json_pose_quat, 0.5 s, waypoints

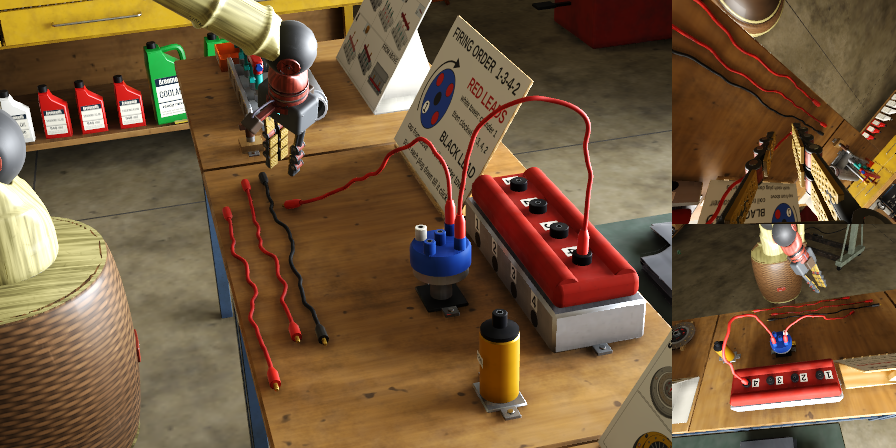R 501 180 197, 0 49 -87, -57 72 40, 27. Camera 213 -1482 951, 19 86 -47, 97 -25 -6
{"arm": {"position": [0.501, 0.180, 0.197], "rotation": [0.076, -0.288, 0.924, 0.242], "gripper": 0.027}}

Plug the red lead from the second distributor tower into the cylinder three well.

{"arm": {"position": [0.503, 0.253, 0.179], "rotation": [0.031, -0.588, 0.799, 0.121]}}
